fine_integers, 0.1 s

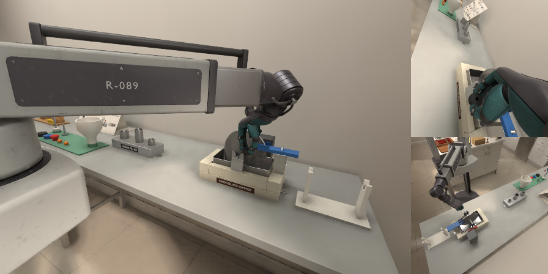R 530 -316 184, 3 -1 -100, 72 69 1, 23, tips 15 25 122, 25 63 123, 7 62 123, -8 28 64, -17 31 56. Base. Camera -77 -400 416, 89 34 -31, 36 -93 3
53043,-31617,18425,12191,28643,-43,2278,1498,2467,12161,2464,6269,12281,684,6221,12261,-782,2826,6411,-1677,3113,5602,0,0,0

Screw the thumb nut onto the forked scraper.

56525,-35742,20264,14318,27580,-69,796,1699,4500,11518,2244,5168,11983,609,5216,11857,-802,2845,6324,-1640,3108,5714,6,-21,0
